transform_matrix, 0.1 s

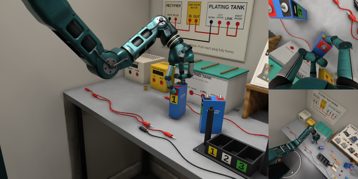R 552 -183 129, 3 -21 -98, -14 97 -21, 65, tips 0 28 104, 41 24 154, -40 23 154. Base. Camera -183 -644 437, 67 66 -35, 70 -71 0
matrix: -0.990 -0.140 0.028 0.552 -0.142 0.967 -0.212 -0.183 0.003 -0.214 -0.977 0.129; gripper: 0.065; thumb: 0.000 0.028 0.104; index: 0.041 0.024 0.154; middle: -0.040 0.023 0.154
base: 0.000 0.000 0.000

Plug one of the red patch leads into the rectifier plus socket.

matrix: -0.966 -0.255 0.052 0.535 -0.260 0.945 -0.198 -0.177 0.001 -0.205 -0.979 0.133; gripper: 0.050; thumb: 0.000 0.029 0.104; index: 0.020 0.012 0.149; middle: -0.019 0.011 0.149
